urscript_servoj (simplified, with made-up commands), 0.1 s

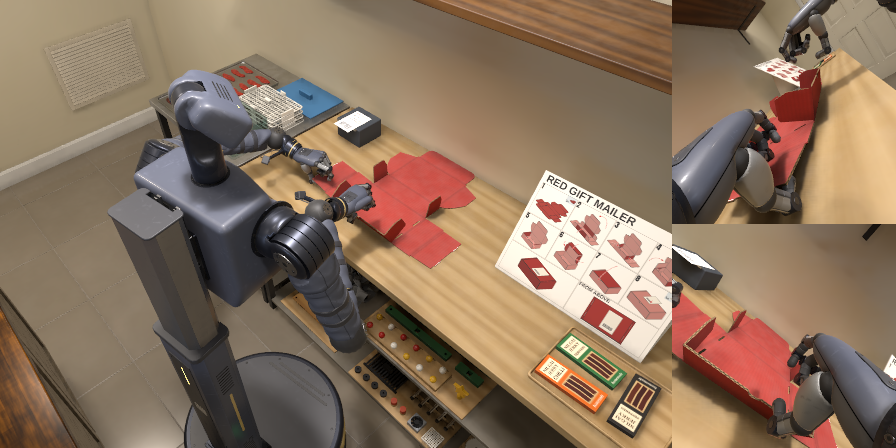R joints 8 12 -45 128 -35 -80 46, 474 -62 901, 48 -3 -88, 88 -5 48, 28, tips 15 17 107, 16 77 108, 7 43 74, -10 40 66, -22 40 58. L joints 48 42 -64 64 142 -61 -99, 562 160 824, 7 -55 -83, -10 82 -56, 30, tips 16 -16 107, 16 -78 107, 6 -44 74, -9 -40 66, -21 -39 59. Torso joints 688. Base. Camera -437 -774 1975, 53 48 -70, 63 -77 -5
right: servoj([0.1354, 0.2170, -0.7912, 2.2336, -0.6032, -1.3947, 0.7970])
right: rq_move(180)
right: set_thumb([0.015, 0.017, 0.107])
right: set_index([0.016, 0.077, 0.108])
right: set_middle([0.007, 0.043, 0.074])
right: set_ring([-0.010, 0.040, 0.066])
right: set_little([-0.022, 0.040, 0.058])
left: servoj([0.8434, 0.7348, -1.1213, 1.1193, 2.4739, -1.0578, -1.7229])
left: rq_move(177)
left: set_thumb([0.016, -0.016, 0.107])
left: set_index([0.016, -0.078, 0.107])
left: set_middle([0.006, -0.044, 0.074])
left: set_ring([-0.009, -0.040, 0.066])
left: set_little([-0.021, -0.039, 0.059])
set_torso([0.688])
set_base([0.000, 0.000, 0.0000])

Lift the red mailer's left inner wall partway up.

right: servoj([0.2113, 0.2587, -0.7466, 2.2489, -0.3942, -1.3886, 0.6743])
right: rq_move(179)
right: set_thumb([0.015, 0.016, 0.107])
right: set_index([0.016, 0.078, 0.108])
right: set_middle([0.007, 0.043, 0.073])
right: set_little([-0.021, 0.039, 0.059])
left: servoj([0.8438, 0.7358, -1.1212, 1.1215, 2.4733, -1.0568, -1.7215])
left: rq_move(176)
left: set_little([-0.021, -0.039, 0.060])
set_base([0.000, 0.000, 0.0004])
